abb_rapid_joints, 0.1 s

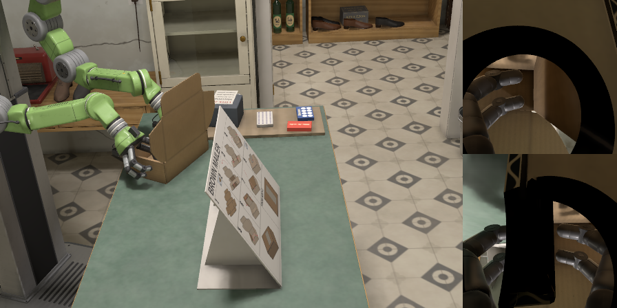R joints -24 -33 54 75 -10 -69 -31, 549 -106 40, 72 -14 -68, 17 99 -2, 39, tips 19 -28 131, 18 28 131, -18 28 130, -18 -28 130. L joints -13 -31 57 69 4 -57 -61, 586 117 38, 74 -2 -67, 5 100 2, 40, tips 19 29 131, 18 -28 130, -18 -28 130, -18 28 131. Torso joints 769. Base. Camera 1372 -1467 949, -34 80 -49, 93 36 -6
T_ROB_R: MoveAbsJ [-23.7,-32.6,54.3,75.1,-10.4,-68.6,-31.3], vmax, fine, tool0;
T_ROB_R: g_MoveTo 39.3;
T_ROB_R: Set_thumb [19.0,-27.8,131.0];
T_ROB_R: Set_index [18.4,27.5,130.6];
T_ROB_R: Set_middle [-18.4,27.7,130.3];
T_ROB_R: Set_ring [-18.4,-27.5,130.4];
T_ROB_L: MoveAbsJ [-13.2,-30.9,57.1,69.2,4.0,-57.0,-60.8], vmax, fine, tool0;
T_ROB_L: g_MoveTo 40.2;
T_ROB_L: Set_thumb [18.9,28.6,130.6];
T_ROB_L: Set_index [18.4,-27.6,130.4];
T_ROB_L: Set_middle [-18.4,-27.5,130.5];
T_ROB_L: Set_ring [-18.4,27.9,130.6];
Set_torso [769.3];
Set_base [0.0,0.0,0.0];

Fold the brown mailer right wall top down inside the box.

T_ROB_R: MoveAbsJ [-22.7,-34.7,60.9,78.0,-1.9,-78.3,-33.9], vmax, fine, tool0;
T_ROB_R: g_MoveTo 39.6;
T_ROB_R: Set_thumb [19.0,-27.7,131.0];
T_ROB_R: Set_index [18.4,27.8,130.6];
T_ROB_R: Set_middle [-18.4,27.8,130.2];
T_ROB_R: Set_ring [-18.4,-28.1,130.5];
T_ROB_L: MoveAbsJ [-9.7,-33.2,64.4,71.7,17.4,-68.4,-69.5], vmax, fine, tool0;
T_ROB_L: g_MoveTo 40.0;
T_ROB_L: Set_thumb [18.9,28.5,130.6];
T_ROB_L: Set_index [18.4,-27.1,130.5];
T_ROB_L: Set_middle [-18.4,-28.0,130.4];
T_ROB_L: Set_ring [-18.4,28.0,130.5];
Set_base [0.1,-0.1,0.0];
